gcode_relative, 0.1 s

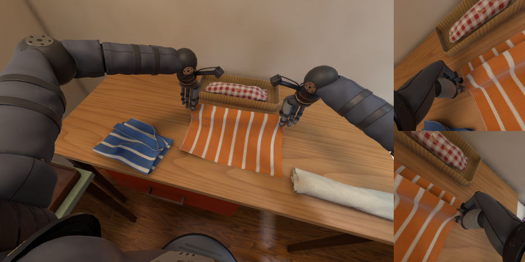R 609 -179 925, -29 2 -96, 95 -7 -29, 0, tips 15 44 124, 23 52 126, 3 48 125, -13 47 121, -27 49 109. L 605 161 925, -29 -3 -96, -95 -9 30, 0, tips 14 -42 124, 22 -52 126, 3 -50 126, -13 -47 122, -28 -49 109. Base. Head 15 52. Camera 123 20 1407, 60 16 -79, 26 -97 0

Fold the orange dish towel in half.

T1 G91 G1 X6.1 Y0.1 Z-7.1 A0.2 B0.3 C0.0 S0.0
T2 G91 G1 X6.6 Y0.1 Z-7.1 A-0.1 B0.3 C0.0 S0.0
